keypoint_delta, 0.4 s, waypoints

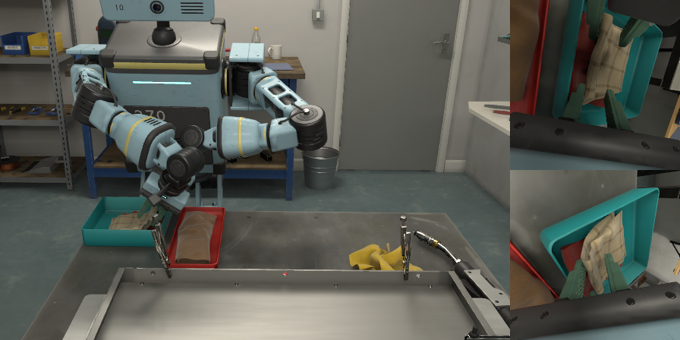R -271 601 1203, -53 81 25, -84 -55 0, 30. L -269 602 1289, -53 80 -27, -84 -55 2, 31. Base. Camera 659, 0 36 93, 100 -1 0

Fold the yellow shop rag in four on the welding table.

R479441482561514503557542503 L477439494558543499561514499 B500500500
